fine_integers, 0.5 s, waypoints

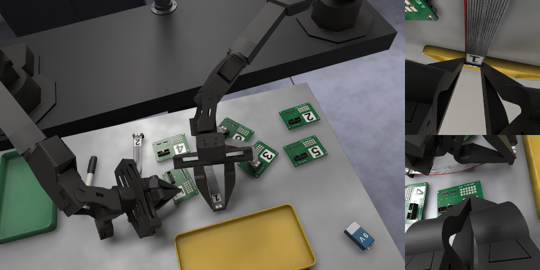R 475 -114 27, -15 72 -68, 98 19 -1, 0. L 527 -37 33, 78 -16 -60, 20 98 0, 24. Camera 762 -80 630, -55 8 -83, 27 96 -9
47502,-11353,2679,-15444,-18575,-6641,0,52670,-3698,3340,2244,22064,-1052,2421

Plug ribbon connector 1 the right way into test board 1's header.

47539,-11308,1679,-15430,-18536,-6623,0,49005,-6098,5473,7500,21091,-3674,1419
